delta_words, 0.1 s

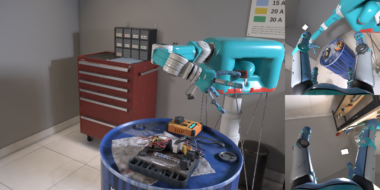R 315 250 857, 91 40 -10, 40 -80 44, 126, tips 0 -73 123, 93 0 111, 0 72 123, -93 0 111. L 769 204 1129, -98 10 15, 14 -4 99, 126, tips 0 73 123, 73 0 123, 0 -73 123, -73 0 123. Camera 1397, 1 30 95, 100 -4 0

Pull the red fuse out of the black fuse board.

R left 18 down 32 away 5 tipnear 6 ccw 4 tipleft 17t500500500i503500497m500500500r497500497 L right 0 tipaway 0
